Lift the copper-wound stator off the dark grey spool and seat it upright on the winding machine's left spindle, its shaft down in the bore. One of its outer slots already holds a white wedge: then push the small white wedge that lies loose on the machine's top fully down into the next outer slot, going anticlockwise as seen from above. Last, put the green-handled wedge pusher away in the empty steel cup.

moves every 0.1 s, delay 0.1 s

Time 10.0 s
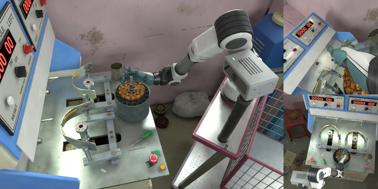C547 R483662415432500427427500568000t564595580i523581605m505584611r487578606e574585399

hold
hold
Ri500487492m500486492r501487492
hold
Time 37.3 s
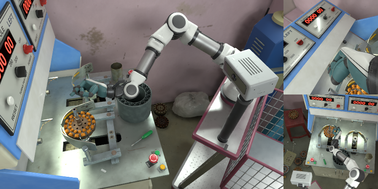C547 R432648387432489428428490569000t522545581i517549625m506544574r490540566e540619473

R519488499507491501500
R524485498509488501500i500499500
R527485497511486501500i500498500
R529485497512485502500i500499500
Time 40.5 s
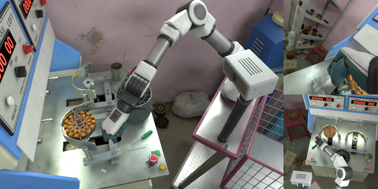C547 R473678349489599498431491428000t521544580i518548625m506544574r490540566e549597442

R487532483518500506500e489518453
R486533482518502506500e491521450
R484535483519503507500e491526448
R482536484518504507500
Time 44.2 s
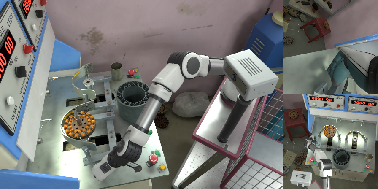C547 R458716339476585547426515435000t521544580i518546624m506544574r490540566e541623403

R504499488
R505500484i499502501
R506500483
R505499486
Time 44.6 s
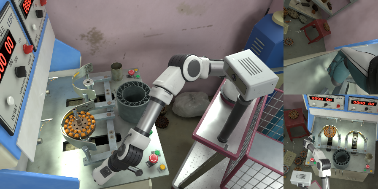C547 R459716334476585546426515435000t521544580i517546624m506544574r490540566e541625400

R504499489
R503500494i500501500
hold
hold
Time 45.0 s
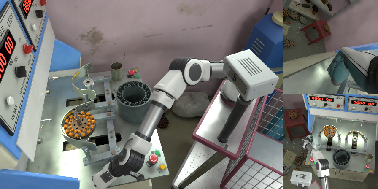C547 R460716330476586546426515435000t521544580i517547624m506544574r490540566e542626397

R501495501i499502501
R501490500499499499500
R501487499496497497500i500500501
R502488499493495495500
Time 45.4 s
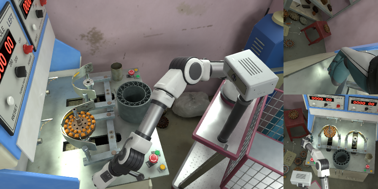C547 R460714330477587544427515433000t521544580i517548625m506544574r490540566e541625399

R503491498490493492500
R503493497487492491500i500499500
R502494497486491490500i500498500
R502494497486491490500i500499500
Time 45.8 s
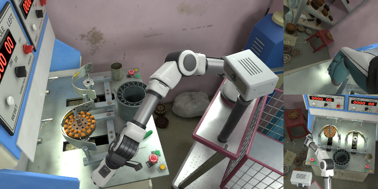C547 R461711328484595527437511423000t521544580i517547624m506544574r490540566e537625410

R502495497487491490500i500501500
R502494496487491491500
R502495497488492491500
R501496498489494493500i500502501
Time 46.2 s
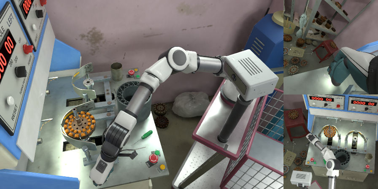C547 R462710326495600508448504415000t521544580i518546624m506544574r490540566e531633421

R501497499492496495500i500502501
R502497499495497497500
hold
hold
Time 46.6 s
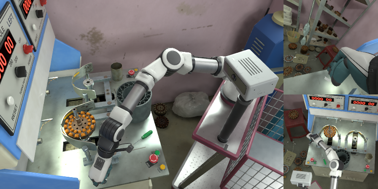C547 R462709325500600500452500412000t521544580i518548625m506544574r490540566e529637426

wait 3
R501499499
R501499498
hold
R502498500
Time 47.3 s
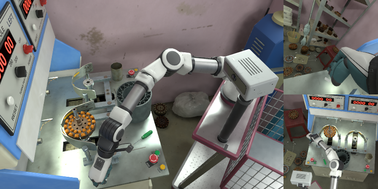C547 R462710325500600500452500412000t521544580i518548625m506544574r490540566e529638425

hold
hold
Rt499500508i498509502
R501498500t498492529i497528504
Rt495467543i497541503
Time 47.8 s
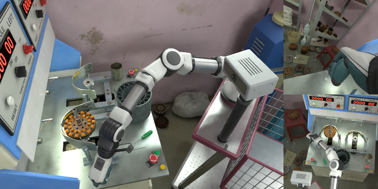C547 R462710325500600500452500412000t521544585i517551626m506544574r490540566e529638425

Rt495449534i499549498
Rt496454515i500536495
Rt499472499
hold
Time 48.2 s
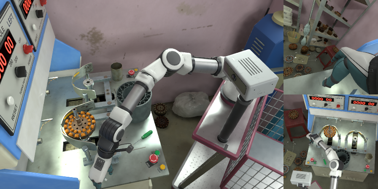C547 R462710325500600500452500412067t515492624i515604624m506544574r490540566e529638425

Rt500496499
Rt499508501i500494502
R501499501t499515501i500489502
R501499502t500514499i500488501
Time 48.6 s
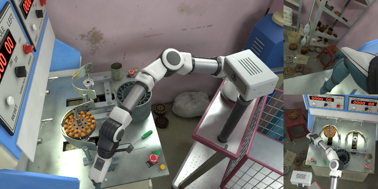C547 R462710325500600500452500412060t515497625i515599626m506544574r490540566e529638425

R501500502501500499500t500511494i500489497
R501500502t501511487i500491491
R500500502500500500500t501511484i501487482
R500500503t501510488i501489485
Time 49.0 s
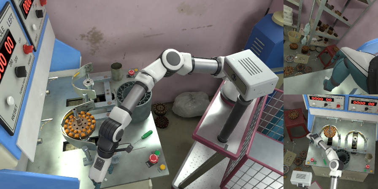C547 R462710326501600501452501412038t516511616i515585620m506544574r490540566e529638425

R501501502t501512493i501490491
R501501502t501509498i501490498
R500501502t501511499i501488500
R500501503t500500499i500498499
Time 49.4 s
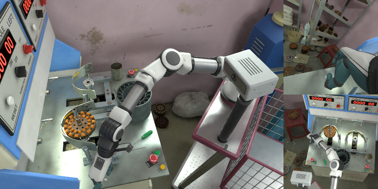C547 R462711326500600500452500412018t517524606i517571608m506544574r490540566e529638426

R501501502t500507497i501493496m500500497r500500498
R501501503t500502500i500497500m501500500r500500501e498505504
R501502502t500501501m500500501r500500501
R500502503t501500501i500499502r500500501
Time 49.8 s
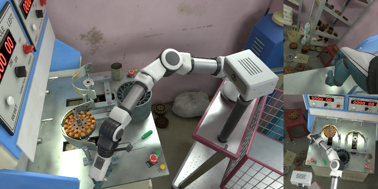C547 R462713327501600500452501412009t517530605i518564606m507543573r490540566e528640427

R501501502t501505498i501494498m500500499r500500499
R501501503t502514494i503486493m500500497r500500497
R501502502t500502500i500497500m499500500r500500499
R500502502t500496503i499506503m500500502r500500501
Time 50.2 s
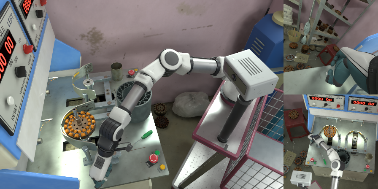C547 R462714328500600500452500412000t518537603i520555603m506543572r490540564e528640428

R500502502t499493504m500500502
R501502502
R501502502
R501502502t500499500
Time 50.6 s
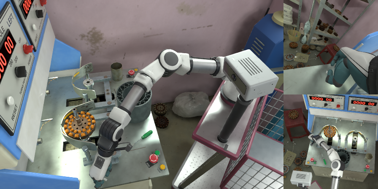C547 R461716329500600500452501412007t518531606i518564608m506543574r490540566e528641428

R500502502
R501502502
R501501501
hold
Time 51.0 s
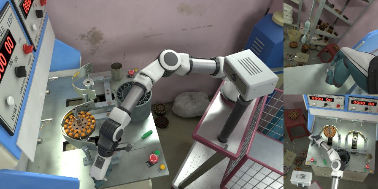C547 R461717330500600500452501412008t518530606i518564608m506543574r490540566e528642429

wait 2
R501499500
R501500500
R501501501
R502502501
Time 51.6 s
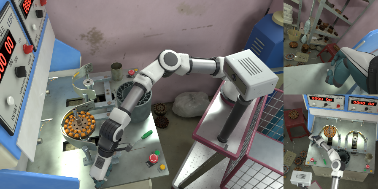C547 R461718330500600500452500412008t518530606i518564608m506543574r490540566e528642429

R502503500500500501500
R501503500
R501503500
R501503500
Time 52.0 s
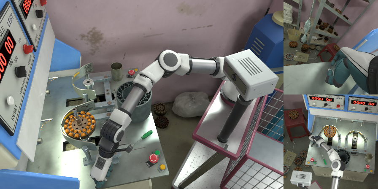C547 R461720330500600500452500412008t518530606i518564608m506543574r490540566e527642429

R501502500
R501502500
R501502500
R501501500
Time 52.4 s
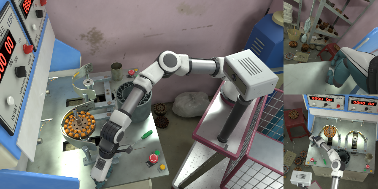C547 R461721330500600500452500412008t518530606i518564607m506543574r490540566e527643429

R501498500
hold
Ri499500501
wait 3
Rt500502500i500498500
Rt500505500i501495500
R502499501
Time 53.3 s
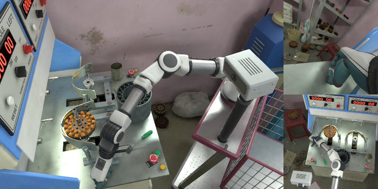C547 R461721330500600500452500412005t518532606i518562608m506543574r490540566e527643428

Ri501495500
Rt500502500i500495500
R501499500i500495500
Rt500497500i500495500
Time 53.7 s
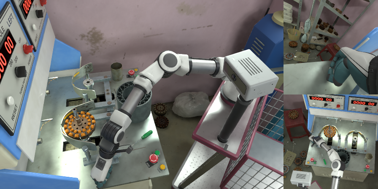C547 R461721330500600500452500412000t518536607i519555608m506543574r490540566e527643429

Rt500498500i500498500
Rt500500499m500500499r500500499
Rt500502499m500500498r500500498
Rt500502499m500500497
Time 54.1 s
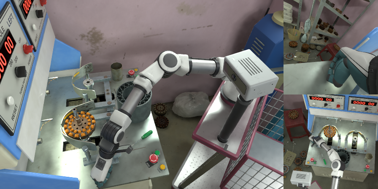C547 R461721330500600500452500412000t518534606i519554608m506543573r490540565e527643429

Ri500499500r500501498
hold
Rm500500499
Rr500500499
R501498500
R501496500
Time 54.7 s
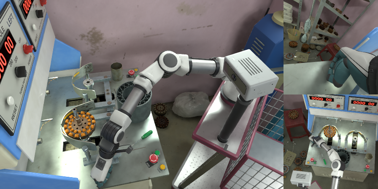C547 R461721330500600500452500412000t518535606i519554608m506543571r490541562e527643429

R501494500
R501492500
R501491500
R501493500
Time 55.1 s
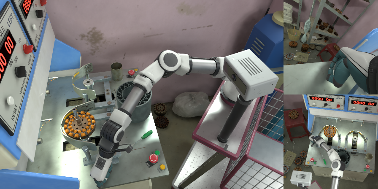C547 R461719330500600500452500412000t518535606i519554608m506543571r490541562e528642429

hold
hold
R504494498
R506488497t500502500i500498499
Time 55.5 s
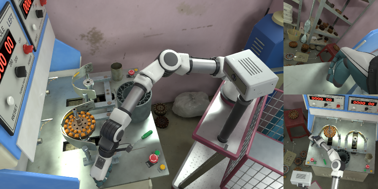C547 R461718330500600500452500412000t518535606i519554608m506543570r490541562e528641429

R507477497
R506467498499500500500
R506460499498501500500
R507457501495501500500
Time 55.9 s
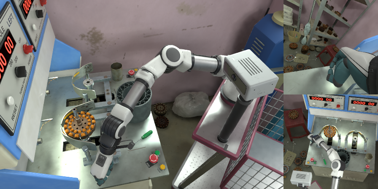C547 R464706329500600499452499412000t517535607i519553608m506543570r490541562e530633430

R511456504490503499500e505480527
R514457509485505498500
R513464512483507496500
R511469515482508495500
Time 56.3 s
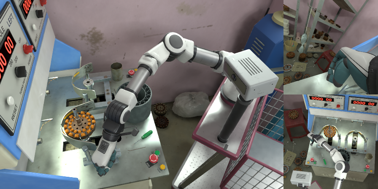C547 R469688331502597478444483419000t517535607i519553608m506543570r490541562e532625443

R509475516483509494500
R508477517483510494500
R506481517484510494500
R505483519484510493500
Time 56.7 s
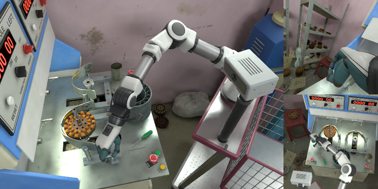C547 R471680337505590457433471431000t517535607i519553608m506543570r490541562e536619456

R504485518485510493500
R504486518485511493500
R503487518485511494500
R503488518485511494500
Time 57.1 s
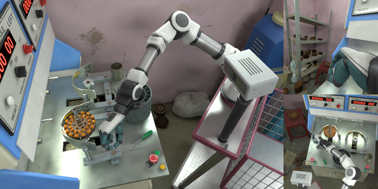C547 R473674344505578438421465450000t517535607i519553608m506543570r490541562e541613465

R502489518486512493500
R502490517486512493500
R500491517486512493500
R500492518486513493500
